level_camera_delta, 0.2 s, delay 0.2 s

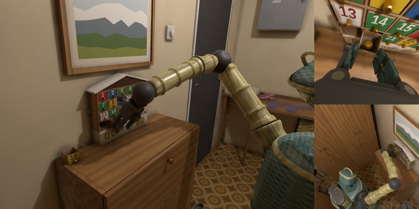R -151 371 798, -46 78 42, 68 1 73, 49. Camera 468, 1 32 95, 100 -3 0

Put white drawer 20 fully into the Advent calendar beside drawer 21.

R495497508494493493488
